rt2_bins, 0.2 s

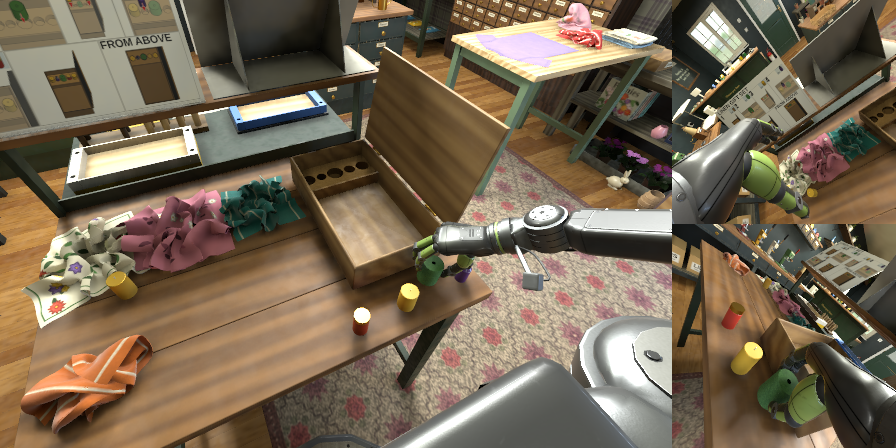R 343 -366 60, 18 19 -97, 64 72 26, 39, tips 15 18 124, 24 72 126, 6 73 125, -10 42 56, -22 42 51. L 553 64 557, 0 0 -100, -100 0 0, 96, tips 15 12 123, 21 -106 124, 4 -106 125, -13 -107 122, -28 -104 102. Base. Head -25 48. Camera 95 -22 607, 60 -29 -74, -42 -91 1

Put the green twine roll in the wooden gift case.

0 128 128 153 128 128 123 188 128 128 128 128 128 128 128 128 128 128 128 128 128 128 128 128 128 128 128 128 128 0 128 128 128 128 128 128 128 128 128 128 128 128 128 128 128 128 128 128 128 128
